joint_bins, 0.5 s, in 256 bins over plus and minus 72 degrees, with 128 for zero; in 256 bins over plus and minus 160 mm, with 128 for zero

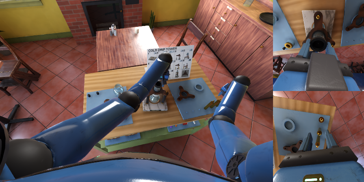R joints 37 36 61 -5 -82 -161, 560 -602 177, 14 -21 -97, -83 -56 0, 45. L joints -33 50 47 0 -98 27, 600 -125 248, 0 1 -100, -11 -99 -1, 54. Torso joints 784. Base. Head 3 57. Camera 100 3 917, 54 3 -84, 5 -100 0

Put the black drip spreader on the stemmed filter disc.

128 128 128 128 128 128 122 128 128 124 128 131 128 121 128 128 128 128 128 128
